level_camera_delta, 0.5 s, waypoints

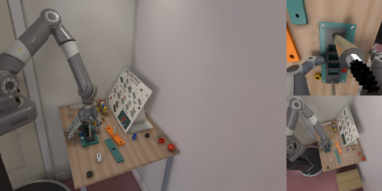R -274 739 901, -5 100 0, -89 -5 -45, 55, tips 0 -40 162, 30 110 168, 0 38 165, -30 110 168. Base. Camera 1543, 4 46 89, 100 -9 0

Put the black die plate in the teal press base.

R500492500500500500499t500500501i500514489m500500500r500514489 B500500500
